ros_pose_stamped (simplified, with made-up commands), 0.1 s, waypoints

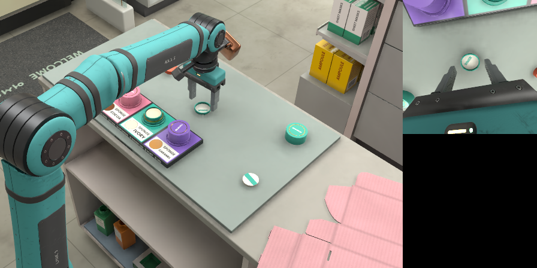R 694 64 50, 0 0 -100, 0 100 0, 66. Base. Camera -144 -603 1014, 55 44 -72, 64 -77 2
pose: {position: {x: 0.6941, y: 0.0635, z: 0.0498}, orientation: {x: -0.001, y: 1.000, z: -0.002, w: 0.000}}
gripper: {position: 0.0658}
base: {forward: 0.0000, left: 0.0000, turn_left: 0.000}

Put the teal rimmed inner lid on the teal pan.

pose: {position: {x: 0.6940, y: 0.0649, z: 0.0337}, orientation: {x: -0.001, y: 1.000, z: 0.000, w: -0.001}}
base: {forward: -0.0002, left: -0.0001, turn_left: 0.000}
